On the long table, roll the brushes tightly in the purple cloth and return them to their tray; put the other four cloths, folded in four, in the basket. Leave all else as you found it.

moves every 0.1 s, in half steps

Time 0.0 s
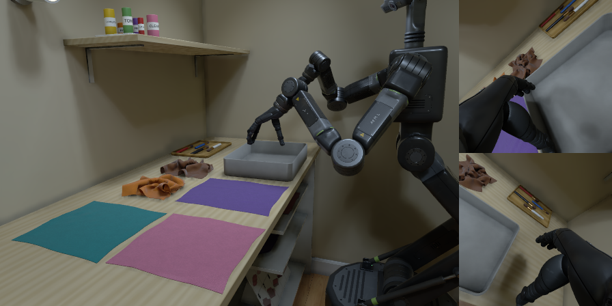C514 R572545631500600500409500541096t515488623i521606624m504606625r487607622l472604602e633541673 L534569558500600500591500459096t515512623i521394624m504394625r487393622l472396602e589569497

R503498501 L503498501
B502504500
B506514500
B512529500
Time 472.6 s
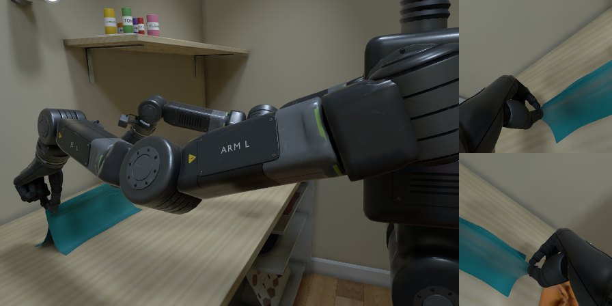C514 R421576483498600493408500538000t514536624i517551625m507545563r490543556l478542551e523541472 L398576427503600506592500462000t516458624i516443625m507454563r490457556l478458551e479539363

R502480499e495456474 L501478497e514448522
R502494499e492480482 L502494499e507476517
R502502499
hold
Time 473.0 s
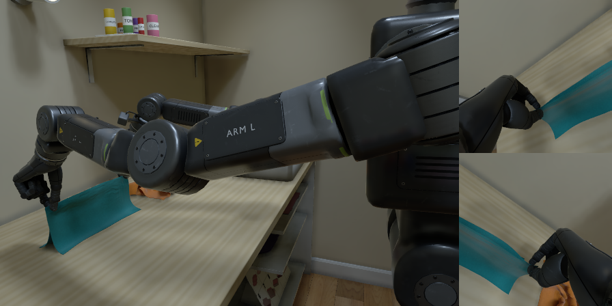C514 R421575483498600493408501538000t514536624i517551625m507545563r490543556l478542551e523536468 L398576427503600506592499462000t516458624i516443625m507454563r490457556l478458551e481534366

R503494501500500500500 L502492499500500500500
hold
R504494498
hold
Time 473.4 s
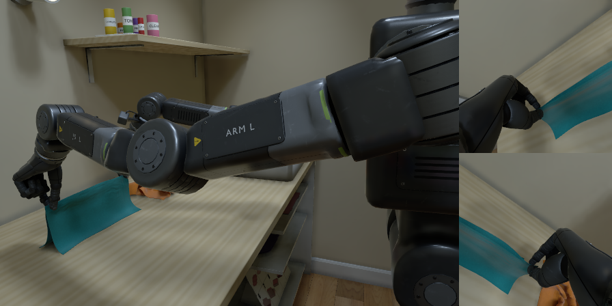C514 R421575483498600493408501538000t514536624i517551625m507545563r490543556l478542551e523536468 L398575427504600506592499462000t516458624i516443625m507454563r490457556l478458551e481533366

hold
hold
R506480498 L507480495
R509464496 L510464493
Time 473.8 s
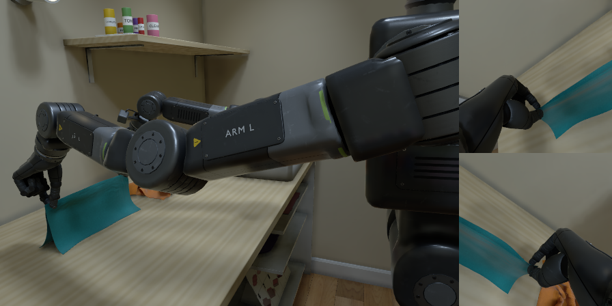C514 R421573483498600493408501538000t514536624i517551625m507545563r490543556l478542551e523536468 L399573427503600506592499462000t516458624i516443625m507454563r490457556l478458551e481534365

R513452494 L512452493
R517452493 L516454491
R525454487 L525456487
R536462482 L538462481501500502500
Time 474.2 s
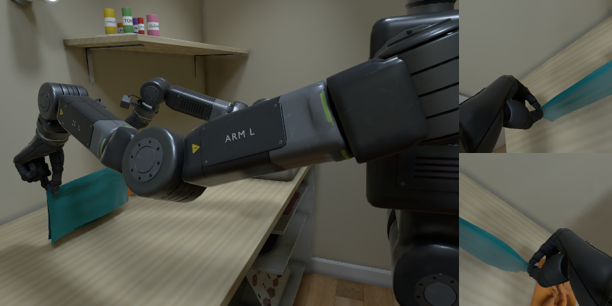C514 R424565482498600493408500538000t514536624i517551625m507545563r490543556l478542551e524537471 L401565426503600506592499462000t516458624i516443625m507454563r490457556l478458551e480536363

R550470479503500501500 L550468479
R557476475503500503500 L556476474499500503500
R562482471 L560482472499500503500e509544459
R562486471501500502500 L562486471502500504500e500536445
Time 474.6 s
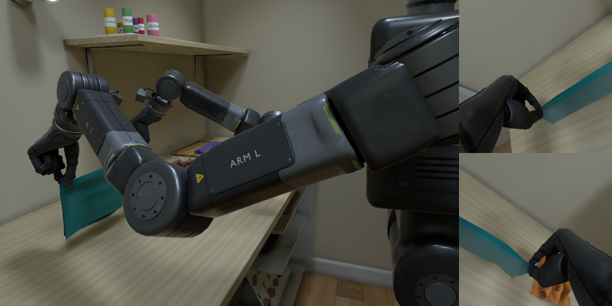C514 R436560477496600495408498538000t514536624i517551625m507545563r490543556l478542551e531546475 L413560421500600506592502462000t516458624i516443625m507454563r490457556l478458551e482545355

R562488471501500502500 L562488471502500504500e494522437
R560488472501500502500 L562488471e497516442
R558486473503498501500 L560488472501500502500
R554488474503498501500 L555490476501500502500
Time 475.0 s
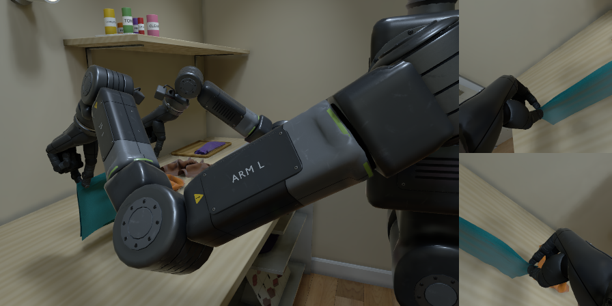C514 R448557471494600497408495538000t514536624i517551625m507545563r490543556l478542551e538553477 L425558415497600507592505462000t516458624i516443625m507454563r490457556l478458551e482550344

R551490476501500502500 L550490479
R546490480501500502500 L546490480499500503500
R542490482 L542490482
R538492481 L539492483501500502500
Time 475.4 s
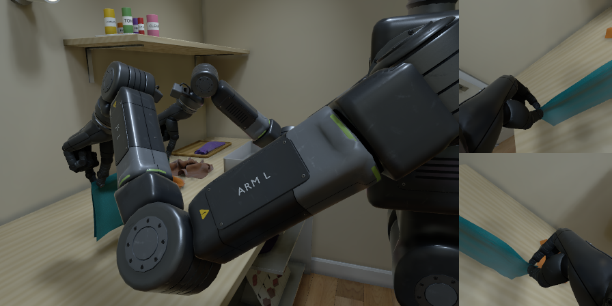C514 R457556467492600498408494538000t514536624i517551625m507545563r490543556l478542551e542557479 L434556411496600507592507462000t516458624i516442625m507454563r490457556l478458551e484555339

R525494487500500500500 L525494487
hold
hold
hold
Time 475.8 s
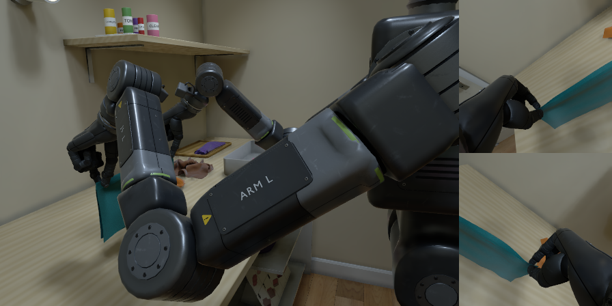C514 R459556466492600498408494538000t514536624i517551625m507545563r490543556l478542551e543558479 L436556410496600508592507462000t516458624i516442625m507454563r490457556l478458551e484556338

hold
hold
R503496501
hold
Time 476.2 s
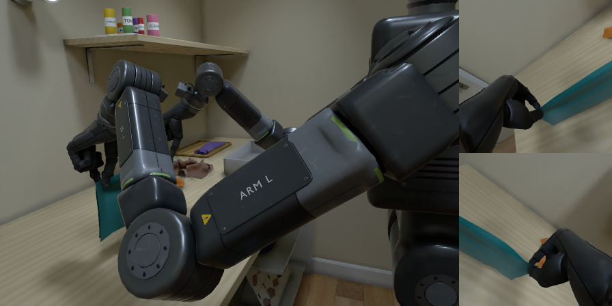C514 R459556466492600498408494538000t514536624i517551625m507545563r490543556l478542551e543558479 L436556410496600508592507462000t516458624i516442625m507454563r490457556l478458551e484556338

hold
hold
hold
hold
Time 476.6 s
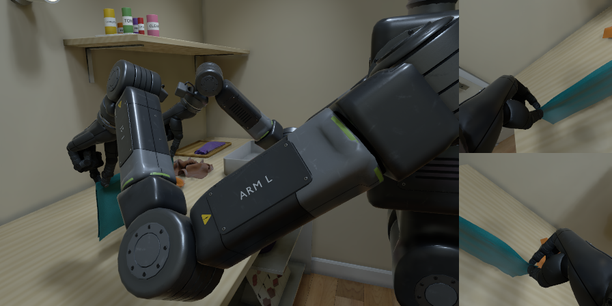C514 R459556466492600498408494538000t514536624i517551625m507545563r490543556l478542551e543558479 L436556410496600508592507462000t516458624i516442625m507454563r490457556l478458551e484556338

hold
hold
hold
hold
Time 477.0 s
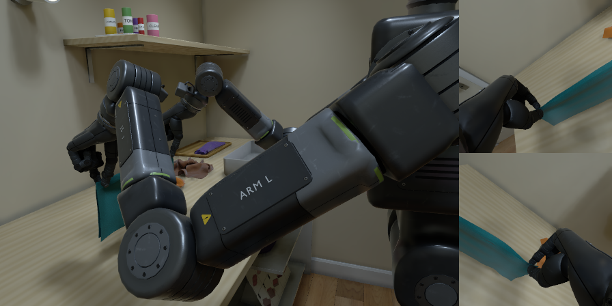C514 R459556466492600498408494538000t514536624i517551625m507545563r490543556l478542551e543558479 L436556410496600508592507462000t516458624i516442625m507454563r490457556l478458551e484556338

hold
hold
hold
hold
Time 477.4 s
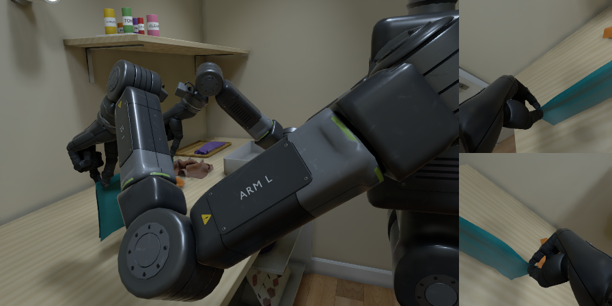C514 R459556466492600498408494538000t514536624i517551625m507545563r490543556l478542551e543558479 L436556410496600508592507462000t516458624i516442625m507454563r490457556l478458551e484556338

hold
hold
hold
hold
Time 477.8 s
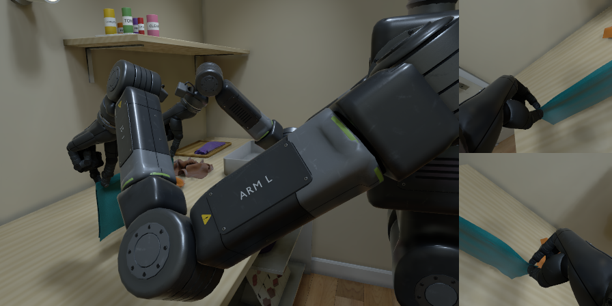C514 R459556466492600498408494538000t514536624i517551625m507545563r490543556l478542551e543558479 L436556410496600508592507462000t516458624i516442625m507454563r490457556l478458551e484556338

hold
hold
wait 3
B500498500
B500491500
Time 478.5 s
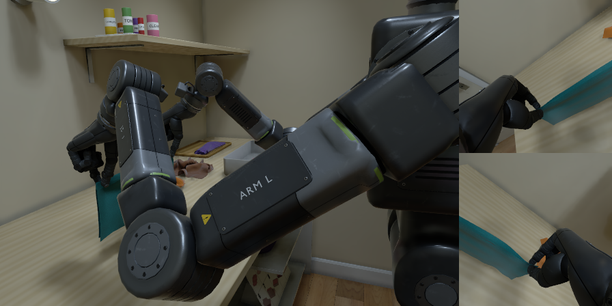C514 R459556466492600498408494538000t514536624i517551625m507545563r490543556l478542551e543558479 L436556410496600508592507462000t516458624i516442625m507454563r490457556l478458551e484556338

B500480500
B500469500
B500459500
B500451500
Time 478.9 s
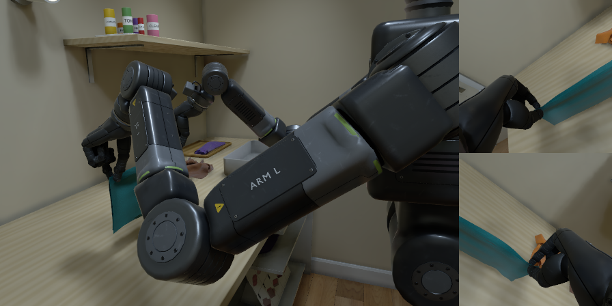C514 R462555475492600498408494538000t514536624i517551625m507545563r490543556l478542551e548558490 L439556418496600508592507462000t516458624i516442625m507454563r490457556l478458551e489556349

B500444500
B500440500
B499438500
B499436500
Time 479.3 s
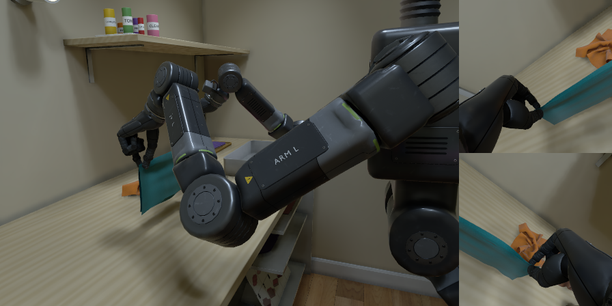C514 R473556501492600498408494538000t514536624i517551625m507545563r490543556l478542551e557558513 L450556445496600508592507462000t516458624i516442625m507454563r490457556l478458551e498556372

B500436500
B500437500
B500442500
B500448500
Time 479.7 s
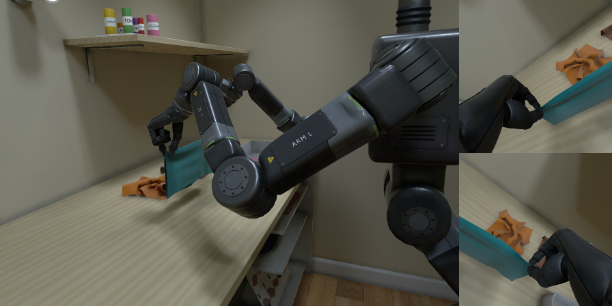C514 R482556523492600497408494538000t514536624i517551625m507545563r490543556l478542551e567558538 L459556467496600507592507462000t516458624i516442625m507454563r490457556l478458551e508556397

B500455501
B500463501
B500473500
B500484499
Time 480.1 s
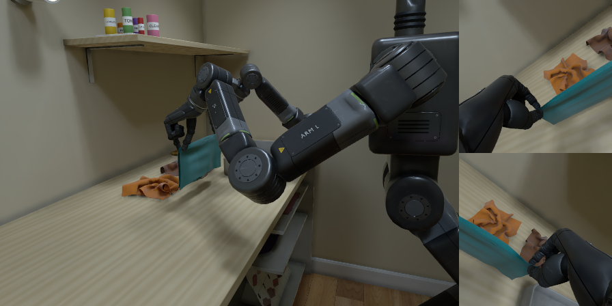C514 R489556541492600497408494538000t514536624i517551625m507545563r490543556l478542551e573558553 L466556485495600507592507463000t516458624i516442625m507454563r490457556l478458551e514556412

L499498494
hold
hold
hold
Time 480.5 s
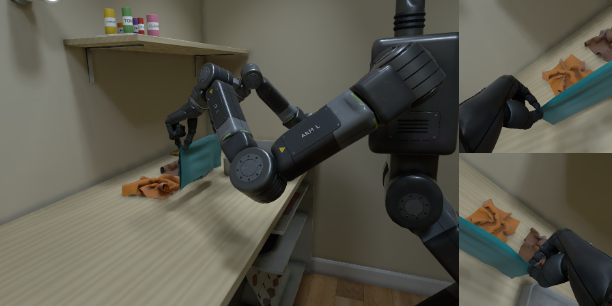C514 R489555541492600498408494538000t514536624i517551625m507545563r490543556l478542551e573558554 L466556485496600508592507463000t516458624i516442625m507454563r490457556l478458551e515556413

hold
hold
hold
hold
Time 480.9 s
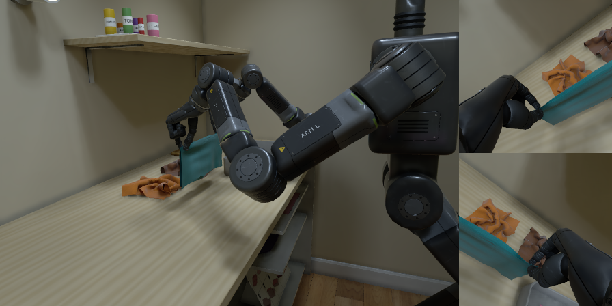C514 R489556542492600498408494538000t514536624i517551625m507545563r490543556l478542551e574558554 L467556486496600508592507462000t516458624i516442625m507454563r490457556l478458551e515556414

hold
hold
R500508496 L499508494
R496520491 L496520491
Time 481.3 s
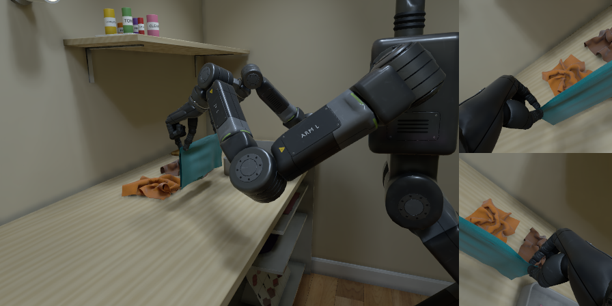C514 R489556542492600498408494538000t514536624i517551625m507545563r490543556l478542551e574558554 L467556486496600508592507462000t516458624i516442625m507454563r490457556l478458551e515556413

R494528487 L494528487
R496528486501500502500 L496528486
R501528487 L501528487501498502500
R508530488501500502500 L508528488
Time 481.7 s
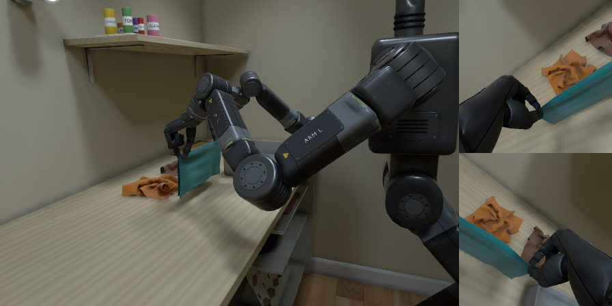C514 R488562539492600498408493538000t514536624i517551625m507545563r490543556l478542551e576561553 L466563483495600508593507463000t516458624i516442625m507454563r490457556l478458551e517559410

R514528487502500504500 L517528488
R521530489 L521528489501500502500
R528528488502500504500 L528528488
R531528486 L531528486502500504500
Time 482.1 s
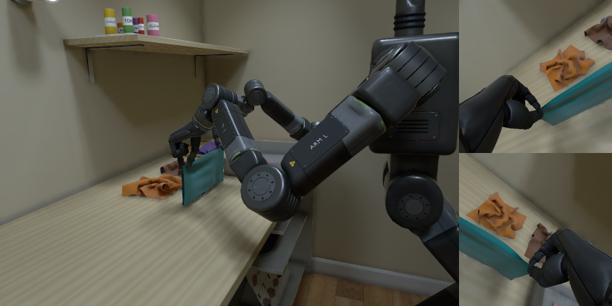C514 R491568537490600499408491538000t514537624i517551625m507545563r490543556l478542551e581566552 L468568481494599508593508463000t516458624i516442625m507454563r490457556l478458551e521564406

R533526486501500502500 L533526486
R535526485501500502500 L535526485502500504500
R537528484502500504500 L537528484
R539530483502500504500 L539530483500500504500
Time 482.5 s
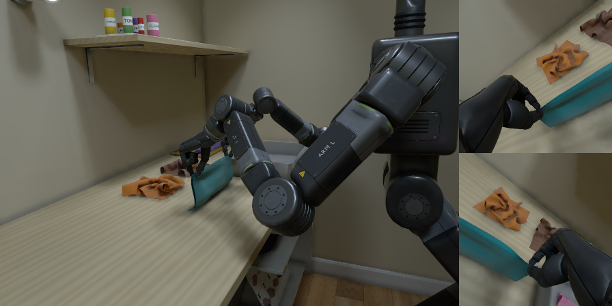C514 R498575534488599500408489538000t514537624i517551625m507545563r490543556l478542551e588571551 L476575478492599509592511463000t516458624i516442625m507454563r490457556l478458551e527569400

R539530483502500504500 L539528483
R539530483502500504500 L538528481502500504500
R538530481502500504500 L536530482502500504500
R538530481502500504500 L537530484502500504500
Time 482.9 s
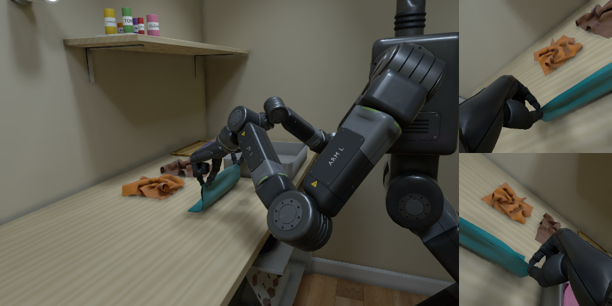C514 R506581531485599501408486538000t514537623i517551625m507545563r490543556l478542551e598576551 L483581475489599510592514464000t516458624i516442625m507454563r490457556l478458551e533573394

R537528484502500504500 L537528484502500504500
R535528485502500504500 L537528484502500504500
R535528485502500504500 L535528485502500504500e531510467
R533524486502500504500 L533524486502500504500e528508468
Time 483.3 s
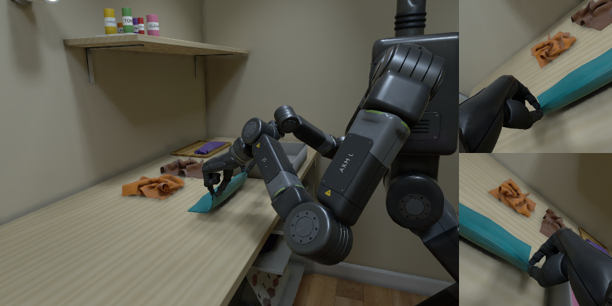C514 R513587528482598502409483538000t514537623i517551625m507545563r490543556l478542551e607579550 L490587472486598511592517464000t516458624i516442625m507454563r490457556l478458551e540576388

R531522486502500504500 L531522486502500504500e529508470
R531522486502500504500 L531522486502500504500e528508475
R529520487 L529520485
R529520487501500502500 L528520488501500502500
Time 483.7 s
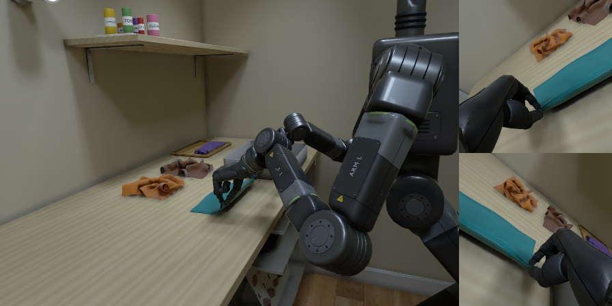C514 R519592525480598503409480537000t514537623i517551625m507545563r490543556l478542551e615581549 L497592469484598512591519464000t516458624i516442625m507454563r490457556l478458551e546578382

R528518488 L528516488501498502500
R528516488501500502500e531500502 L528516488
R526512489 L526514489
R522512490 L522512490
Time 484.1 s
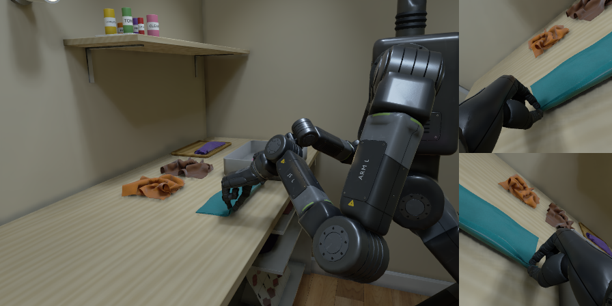C514 R524595523479598504410479537000t514537623i517551625m507545563r490543556l478542551e621581549 L502595467483598512591520465000t516458624i516442625m507454563r490457556l478458551e551579379

R515508494 L515506494
hold
hold
hold
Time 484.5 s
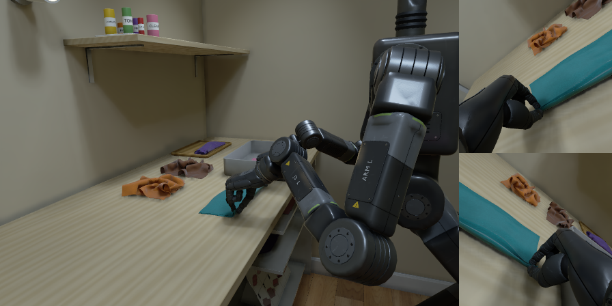C514 R527596522479598504410479537000t514537623i517551625m507545563r490543556l478542551e623582548 L504596465483598512591520465000t516458624i516442625m507454563r490457556l478458551e553579377

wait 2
R496500502 L496500502
hold
L496500502
hold
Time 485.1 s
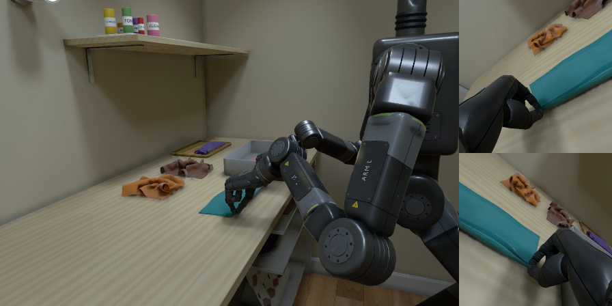C514 R526596522479598503410479537000t514537623i517551625m507545563r490543556l478542551e623582548 L504596466483598512591520465000t516458624i516442625m507454563r490457556l478458551e552579378

hold
R500500500
Rt504523491i505476488m500500501r500500501l500500501 L502500499t502478489i504521490m500501501r500500501
R504500498t502506497i501496497m500499505r500498503l501499503 L504500498t500497497i501505497m500501504r500502503l501502503
R507500497t501486500i498522501m500499509r500499505l501498507 L507500497t499519501i499486501m500502508r500501505l501502506
R513502494t501478501i498525500m500501507r500499505l500499504 L511500495t499526501i498479501m500501509r500502505l501502507
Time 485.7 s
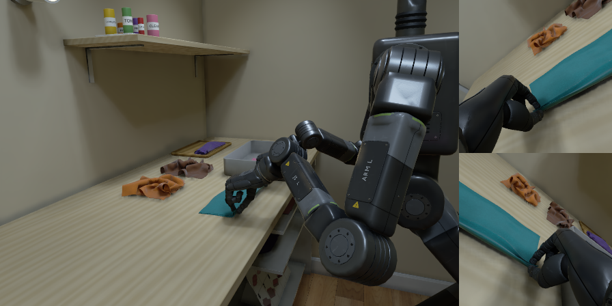C514 R527596521479598504410479537000t515536623i516555625m507544568r490541559l479540554e624582548 L504596465483598512591520465000t516461623i516441624m507456567r490458559l479460554e553579377

R515502494t501477502i499526500m500501504r500499503l500499502 L515500494t500526501i499479502
R515500494499500498500t500488501i500512499m500500502r500500502l500500502 L515500494499500498500t500513500i500490500m499500503r500500502l500501503
R515500494498500494500i500503500m500499503r500500502 L515500494498502496500i500498500m499500502r500500502
R515502494498500494500r500500502 L515500494498502496500m500500501r500500502
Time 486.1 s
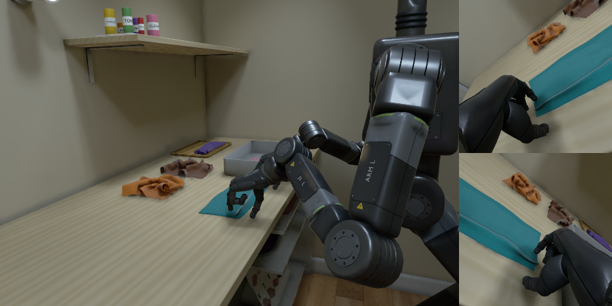C514 R530597520480598503409480538031t515516624i515579625m507544573r490541563l478540558e626582548 L507597464484598512591519464031t515485625i515421625m506457574r490459563l479461559e554579376

R517500493498500494500r500500502l500500501 L517500493498500494500r500500502
R520498491498500494500t500498500r500500502 L520498491498500494500r500500502
R520492491 L520492491498500494500
R518486492498500496500t500500499r500499501l501499501 L518486492498500496500
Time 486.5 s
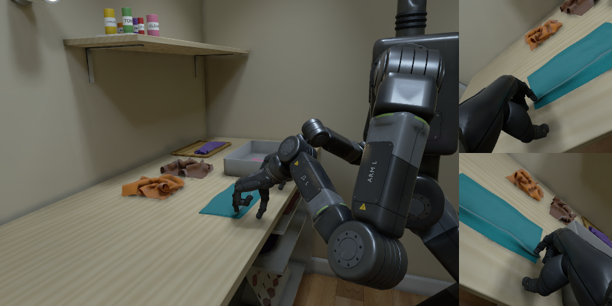C514 R534596518483599501409484538032t515514624i515578626m507544574r490541565l478540559e627582547 L512596462487599511592516464031t515485625i515422626m506457574r490459565l479461559e556579375

R510476493498494494500t500501500 L513478494496504495500
R498464496499488492500 L504468500493512494500
R487460499500482491500 L495464504493518494500e454484505
R481466502500478491500 L494470507493522494500
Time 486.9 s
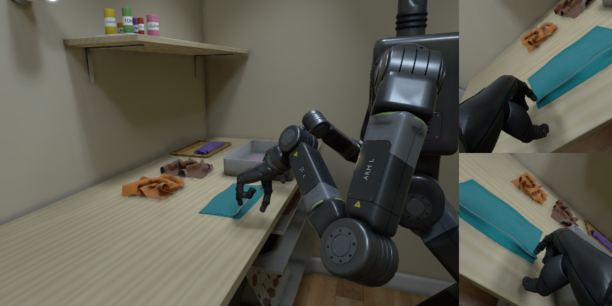C514 R535591517487599500406488533031t515515624i515578626m507544574r490540566l479539560e622581549 L513591461491599508590512459031t515485625i515422626m506457574r490459566l479461559e551577376

R477472503499476492500 L494476507494524496500
R477478503499476494500 L497482508495526498500
R476484504500474496500 L497486508494526501500
R474488505501472497500 L498488510494528501500
